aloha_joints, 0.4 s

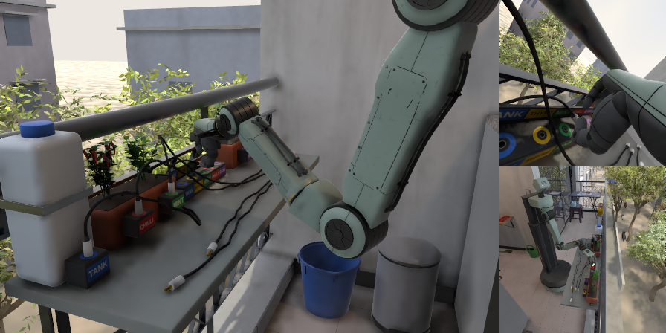R joints -1 10 116 -21 -65 18, 695 -49 77, 42 -17 -89, 84 -30 46, 10, tips 23 36 128, 23 77 131, 8 53 89, -13 49 80. Torso joints 536. Base. Camera -155 613 371, 68 -68 -28, -70 -71 0
[-0.018, 0.177, 2.019, -0.370, -1.133, 0.318, 0.09, 0.023, 0.036, 0.128, 0.023, 0.077, 0.131, 0.008, 0.053, 0.089, -0.013, 0.049, 0.080, 0.536, 0.000, 0.000, 0.000]

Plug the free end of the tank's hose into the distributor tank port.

[-0.029, 0.182, 1.981, -0.413, -1.115, 0.367, 0.09, 0.023, 0.036, 0.128, 0.023, 0.077, 0.131, 0.008, 0.053, 0.089, -0.013, 0.049, 0.080, 0.536, 0.000, 0.000, 0.000]
